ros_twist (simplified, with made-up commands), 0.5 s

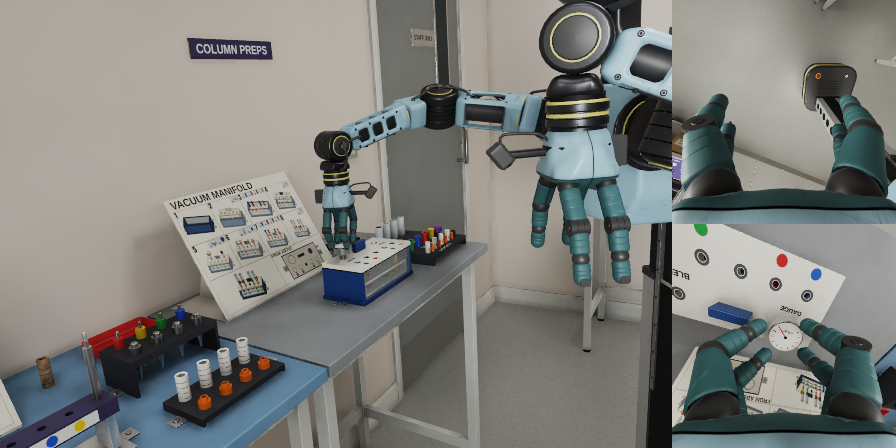R 581 -185 131, 0 0 -100, 24 97 0, 33, tips 19 -25 130, 19 24 131, -19 24 131, -19 -22 130. L 291 418 265, 0 0 -100, 0 -100 0, 112, tips 19 66 131, 19 -66 131, -19 -66 131, -19 66 131. Base. Camera 510 972 451, 7 -97 -23, -99 -5 -9

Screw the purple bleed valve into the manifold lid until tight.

right_twist: {linear: {x: -0.096, y: -0.128, z: 0.056}, angular: {x: 0.01, y: -0.05, z: 1.17}}
right_gripper: {position: 0.040}
right_thumb: {thumb_x: 0.000, thumb_y: 0.001, thumb_z: 0.002}
right_index: {index_x: 0.000, index_y: 0.003, index_z: 0.000}
right_middle: {middle_x: 0.000, middle_y: 0.001, middle_z: 0.000}
right_ring: {ring_x: 0.000, ring_y: -0.003, ring_z: 0.002}
left_twist: {linear: {x: -0.001, y: -0.001, z: 0.001}, angular: {x: 0.00, y: 0.00, z: 0.00}}
left_gripper: {position: 0.112}
left_thumb: {thumb_x: 0.000, thumb_y: 0.000, thumb_z: 0.000}
left_index: {index_x: 0.000, index_y: 0.000, index_z: 0.000}
left_middle: {middle_x: 0.000, middle_y: 0.000, middle_z: 0.000}
left_ring: {ring_x: 0.000, ring_y: 0.000, ring_z: 0.000}
cmd_vel: {linear: {x: 0.000, y: 0.000}, angular: {z: 0.000}}
